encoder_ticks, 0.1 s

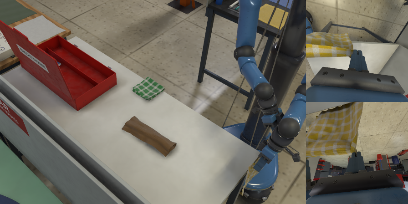R joints -45 15 90 23 -72 -46, 418 240 184, 11 64 -76, -99 4 -10, 3. L joints 7 21 89 8 -92 -95, 620 250 187, 31 -11 -94, 95 2 31, 2. Torso joints 827. Base. Camera 1457 400 1305, -52 -46 -72, -68 74 3
1536,2214,3074,2314,1232,1527,3,2129,2284,3060,2144,997,965,2,827,0,0,2048

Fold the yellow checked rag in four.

1552,2199,3085,2308,1206,1511,5,2091,2281,3045,2114,1012,994,1,827,0,0,2048
